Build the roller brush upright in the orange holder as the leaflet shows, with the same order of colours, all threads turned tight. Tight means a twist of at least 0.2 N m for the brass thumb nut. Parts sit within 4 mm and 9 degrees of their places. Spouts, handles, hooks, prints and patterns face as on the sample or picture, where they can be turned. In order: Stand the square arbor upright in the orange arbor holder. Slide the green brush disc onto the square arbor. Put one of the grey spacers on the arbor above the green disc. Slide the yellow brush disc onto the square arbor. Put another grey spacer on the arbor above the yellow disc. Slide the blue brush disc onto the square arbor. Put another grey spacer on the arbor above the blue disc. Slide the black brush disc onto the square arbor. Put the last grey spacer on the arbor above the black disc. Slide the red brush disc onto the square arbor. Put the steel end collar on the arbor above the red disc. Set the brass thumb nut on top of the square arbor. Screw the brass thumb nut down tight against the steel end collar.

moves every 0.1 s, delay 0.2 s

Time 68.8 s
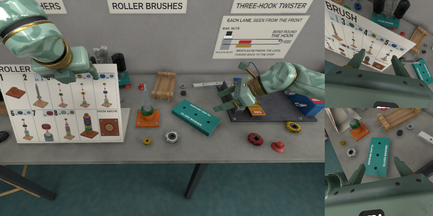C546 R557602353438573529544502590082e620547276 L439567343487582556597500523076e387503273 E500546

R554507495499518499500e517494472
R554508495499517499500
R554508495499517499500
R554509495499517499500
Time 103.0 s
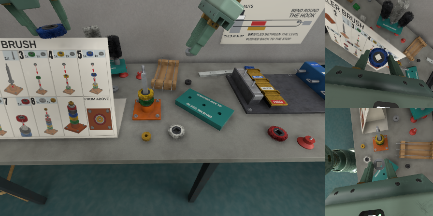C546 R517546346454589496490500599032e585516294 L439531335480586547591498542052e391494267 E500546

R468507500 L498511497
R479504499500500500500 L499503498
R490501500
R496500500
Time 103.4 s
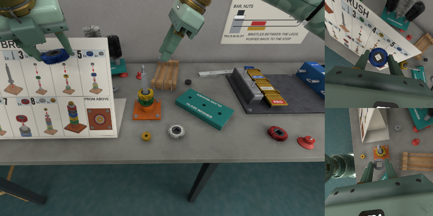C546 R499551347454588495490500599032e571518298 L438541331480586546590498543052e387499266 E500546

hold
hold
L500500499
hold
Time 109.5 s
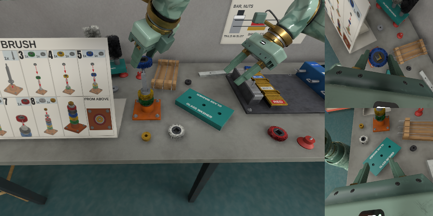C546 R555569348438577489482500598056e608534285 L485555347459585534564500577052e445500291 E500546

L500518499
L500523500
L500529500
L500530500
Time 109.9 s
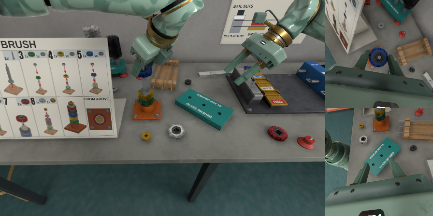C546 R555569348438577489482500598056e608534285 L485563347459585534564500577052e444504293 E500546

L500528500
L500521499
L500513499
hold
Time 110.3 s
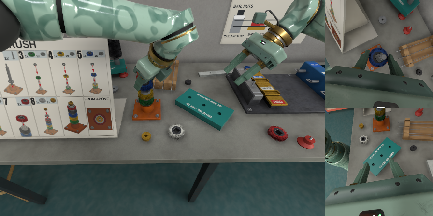C546 R555569348438577489482500598056e608534285 L485576347459585534564500577052e444511297 E500546

hold
hold
R510500500 L499500500500500500523
R522499500 L500499499
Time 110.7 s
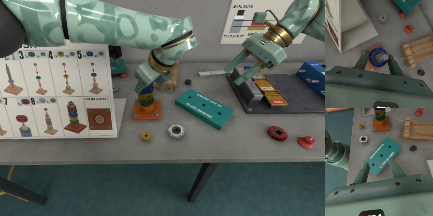C546 R555569348438577489482500598056e608534285 L485578347459585534564500577052e444513297 E500546

R534499500 L505491496
R540499500 L510480492
R535499499 L512471488
R523500499 L511465487500503500497
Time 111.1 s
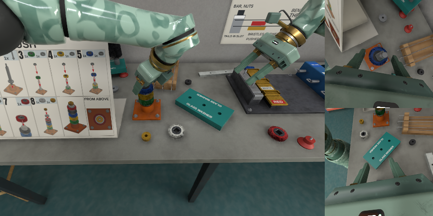C546 R566569348438577489482500598056e610534283 L486576346459585534564500577075e444512297 E500546

R512500499 L502458490500509500500
R504499499 L491453493501514500497
L485451493501518500500
L483451494500520500497
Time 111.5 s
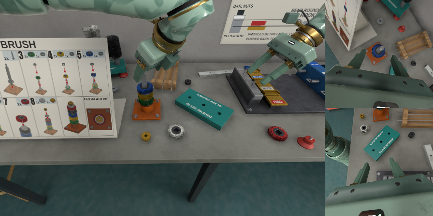C546 R575569348437577488482500598056e611533282 L488559342462584538571500571069e444502293 E500546

L483451495500520500500
L482452496501520501500
L480458503501523501500
L478467512501526500500
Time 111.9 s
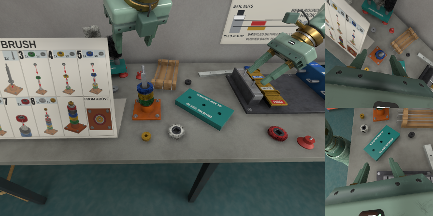C546 R575569348438577488482500598056e611533282 L481538340475584548588499547066e430491285 E500546

L476482524501527500500
L476497533501528501497
L476506538501528501497
L477509538502526500500
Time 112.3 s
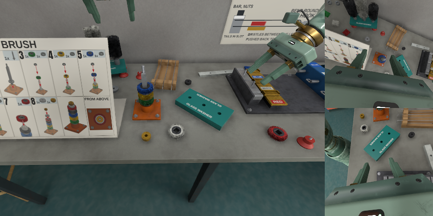C546 R575569348438577489482500598056e611533283 L472527348495583555600500510064e414490280 E500546

L482508529502520500500
L488506519501514500500
R501499499 L495502510501508500500
L498500504
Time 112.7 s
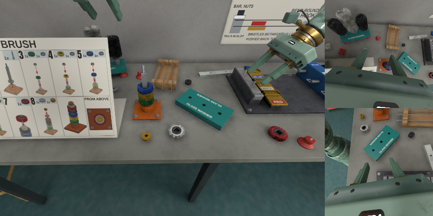C546 R575569348438577488482500598056e611533282 L463530362514583555597500475063e405501282 E500546

L500500500500501500500
hold
hold
hold
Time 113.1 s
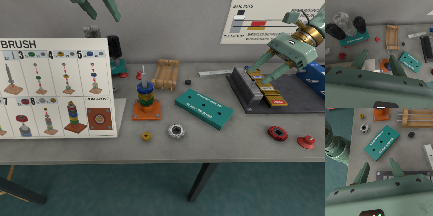C546 R575569348438577488482500598056e611533282 L462531364517582554595500470063e403503283 E500546

hold
B500501500
B502505500
B504510500
L498500500 B506515500
B507520500
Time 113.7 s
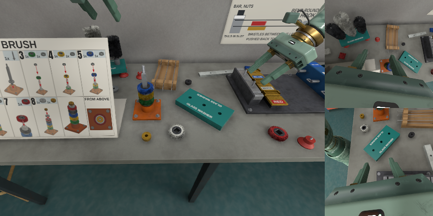C546 R574569348438577489482500598056e611533283 L462531364517582554595500470063e403503284 E500546

B509525500
B511529500
B513533500
B514537500
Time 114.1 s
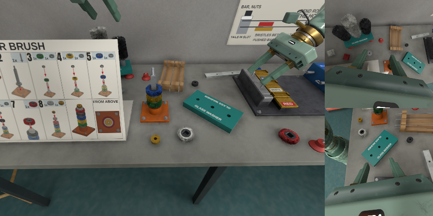C546 R575569348438577489482500598056e611533283 L462531364517582554595500470063e403503283 E500546

B516541500
B517544500
B517547500
B518549500
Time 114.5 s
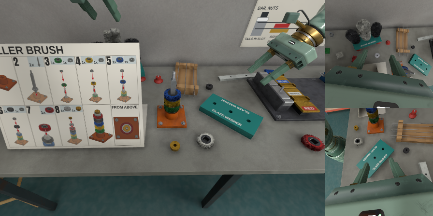C546 R575569348438577488482500598056e611533283 L462531364517582554595500470063e403503283 E500546

B519550500
B520551500
B520552500
B520552500
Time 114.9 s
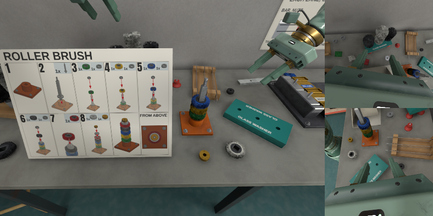C546 R575569348438577488482500598056e608533284 L462531364517582554595500470063e401503285 E500546

B519552500
B519551500
B519549499
B518547500
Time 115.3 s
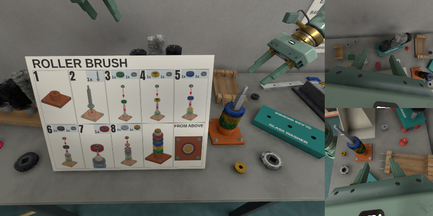C546 R575569348438577488482500598056e611533282 L462531364517582554595500470063e403503283 E500546

B517545500
B515542500
B514538500
B513534500
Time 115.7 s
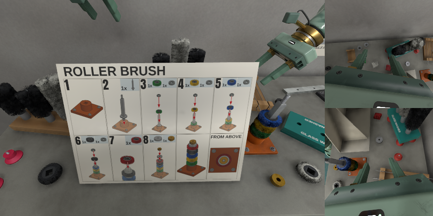C546 R575569348438577488482500598056e609533283 L462531364517582554595500470063e401503284 E500546

B512531500
B510527500
B508521500
B506516500
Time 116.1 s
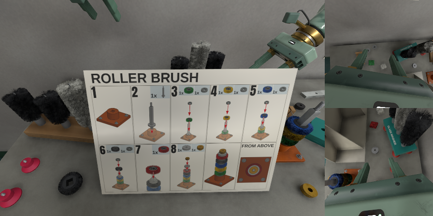C546 R575569348438577488482500598056e610533283 L462531364517583554595500470063e402503284 E500546

B504511500
B502507500
hold
hold
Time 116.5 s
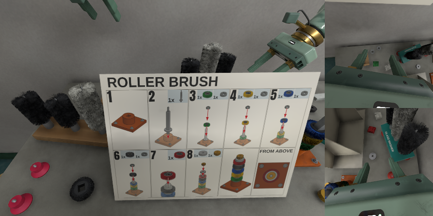C546 R575569348438577488482500598056e611533282 L462531364517582554595500470063e403503283 E500546

hold
hold
hold
hold
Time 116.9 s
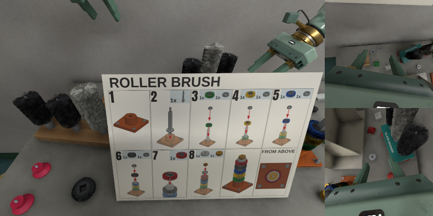C546 R575569348438577488482500598056e611533282 L462531364517582554595500470063e403503283 E500546

hold
L500511502499502501500
L500526506498505501500
L500540510497508501500
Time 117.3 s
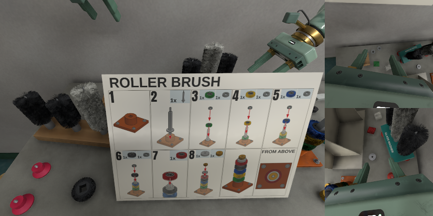C546 R575569348438577488482500598056e611533282 L462531364517583554595500470063e403503283 E500546

L500548512496509502500
L500552513496510503500
L500554513496511503500
L499554513496510502500
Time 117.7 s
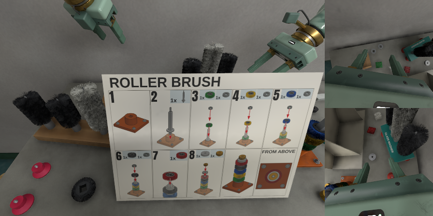C546 R575569348438577488482500598056e611533282 L462550369521586547591501458063e403511287 E500546

L499553513497510502500
L500552512497510502500
L500549511497510502500
L500538509497507502500
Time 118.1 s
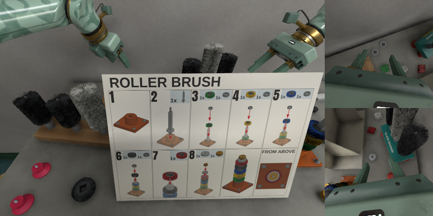C546 R575569348438577489482500598056e611533282 L462574374525589538583501444063e406523293 E500546

L499525506498505501500
L500513502
L500505501
L500500500500500501500
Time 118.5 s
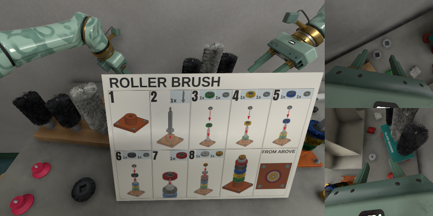C546 R575569348438577488482500598056e611533282 L462589378526591531577500436063e412533297 E500546

hold
hold
hold
L500510499500500500486
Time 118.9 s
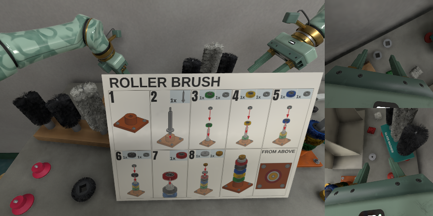C546 R575569348438577488482500598056e611533282 L462590378526591531577500436063e413533297 E500546

L501521499500500499483
L501526499
L500525499501500500500
L500519499
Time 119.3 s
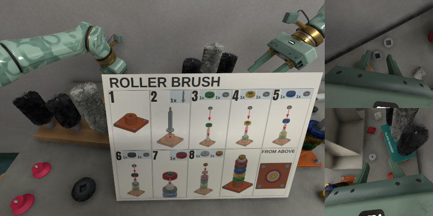C546 R575569348438577488482500598056e611533282 L463597378527591531577499436046e413538298 E500546

L500513500
L500506500
hold
L499499499
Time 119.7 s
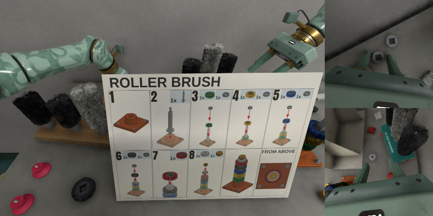C546 R575569348438577488482500598056e611533282 L463604378526591531577500436046e413541298 E500546

L499499499500500500482
hold
hold
hold
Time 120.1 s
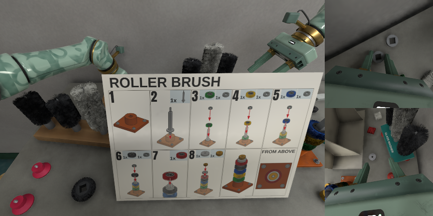C546 R575569348438577488482500598056e611533282 L463604378526591531577500436032e413541298 E500546

L500499499500500500495
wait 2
L500489500
L500478499
L501468496500499500500
L501463493500498500500
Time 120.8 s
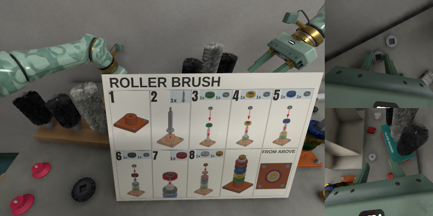C546 R575569348438577488482500598056e611533282 L463601378526591532577500436032e413540298 E500546

L500460485499497500500
L500457478499496500500
L500456474500495500500
L501456473500495500500
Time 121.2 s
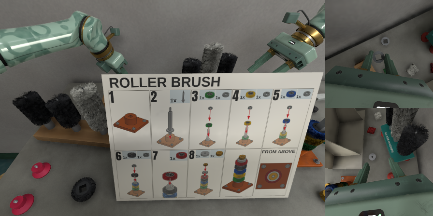C546 R575569348438577488482500598056e611533282 L463585374525591532579500439032e409532296 E500546

L500456473499496500500
L500455473499495500500e490472486
L501455473499495500500e492472486
L501456473499495500500e494473485
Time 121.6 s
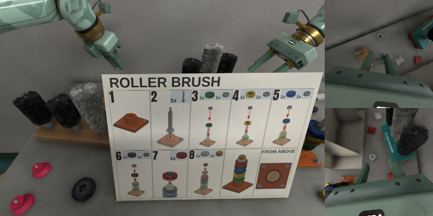C546 R575569348438577488482500598056e611533282 L463565363523591534583500445032e402520290 E500546

L500457473499495500500
L500455474500495500500
L501455473500495500500
L501455473499495500500
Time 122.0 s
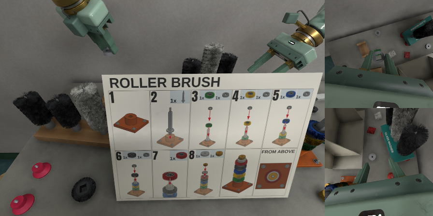C546 R575569348438577488482500598056e611533282 L463546352520591536587500452032e399509284 E500546

L500456474499496500500
L500459475499496500500
L500468481500497500500
L501479487500498500500
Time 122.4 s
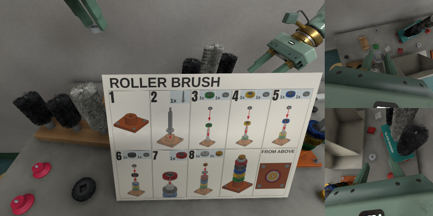C546 R575569348438577488482500598056e611533282 L463527341517591537591500458032e398499277 E500546

L501489493
L500495497500499500500
hold
hold
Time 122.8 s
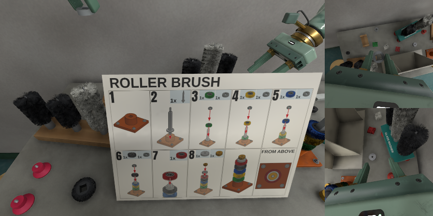C546 R575569348438577488482500598056e611533282 L463519336516591537592500460032e399493273 E500546

hold
B499497500
B497492500
B495486500
B493481500
